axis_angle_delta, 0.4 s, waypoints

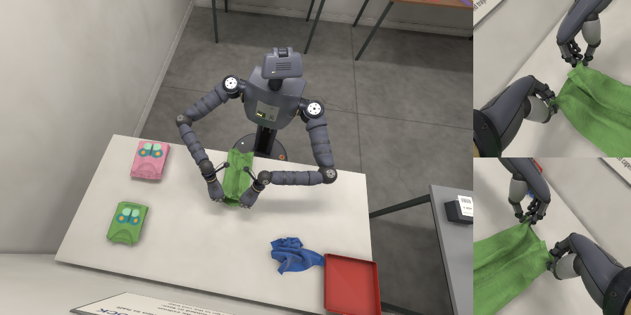R 590 -80 96, -3 9 -100, 73 68 4, 0, tips 16 43 122, 21 57 125, 4 57 124, -12 52 122, -28 55 110. L 568 47 95, 1 -10 -100, -95 32 -4, 2, tips 16 -42 122, 21 -59 125, 4 -59 124, -13 -55 122, -27 -58 110. Base. Camera 857 113 1298, -39 -15 -91, -37 93 1

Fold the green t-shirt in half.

right position: -2.8 -0.6 3.2; rotation: 0.74 -0.66 0.09 3.7; thumb: 0.0 0.7 -0.2; index: -0.1 -0.7 -0.3; middle: 0.0 -0.2 -0.1; ring: 0.0 0.0 0.0; little: 0.1 -0.1 0.0
left position: -2.7 -0.6 3.2; rotation: -0.29 -0.96 0.00 3.8; gripper: 0.0; thumb: 0.0 -0.6 -0.2; index: 0.0 0.6 -0.2; middle: 0.0 0.2 -0.1; ring: 0.0 0.0 0.0; little: 0.0 -0.1 0.0
base: 0.0 0.0 0.0
